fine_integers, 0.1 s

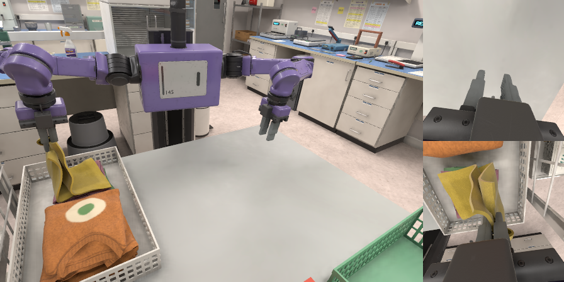R 428 -436 967, -10 -9 -99, 22 -97 6, 7. L 449 217 916, -7 -6 -100, -98 -16 8, 30. Base. Camera 1072 -246 1319, -80 32 -51, 35 94 5
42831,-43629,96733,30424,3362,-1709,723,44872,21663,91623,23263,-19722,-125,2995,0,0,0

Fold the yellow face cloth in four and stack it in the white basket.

42787,-44146,94907,29762,2945,-1319,22,44863,21673,91623,23262,-19721,-121,2995,-2,0,4
